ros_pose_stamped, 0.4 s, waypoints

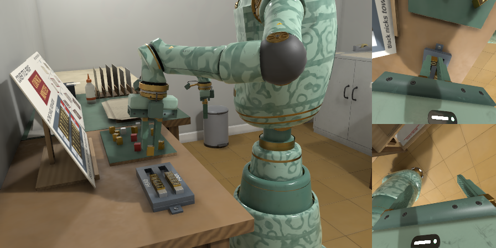R 250 -442 745, 0 1 -100, -1 -100 -1, 110. L 398 388 897, 13 5 -99, -93 -33 -14, 16. Base. Camera 270 1151 1181, 5 -95 -29, -100 -3 -5
right_pose: {position: {x: 0.2501, y: -0.4423, z: 0.7451}, orientation: {x: -1.000, y: 0.003, z: 0.000, w: 0.005}}
right_gripper: {position: 0.1100}
left_pose: {position: {x: 0.3981, y: 0.3877, z: 0.8971}, orientation: {x: -0.814, y: 0.577, z: -0.041, w: 0.059}}
left_gripper: {position: 0.0158}
base: {forward: 0.0000, left: 0.0000, turn_left: 0.000}

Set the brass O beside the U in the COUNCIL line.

right_pose: {position: {x: 0.2502, y: -0.4426, z: 0.7448}, orientation: {x: -1.000, y: 0.003, z: 0.000, w: 0.005}}
left_pose: {position: {x: 0.3880, y: 0.4454, z: 0.8863}, orientation: {x: -0.820, y: 0.566, z: -0.046, w: 0.072}}
left_gripper: {position: 0.0000}
base: {forward: 0.0001, left: -0.0001, turn_left: 0.000}
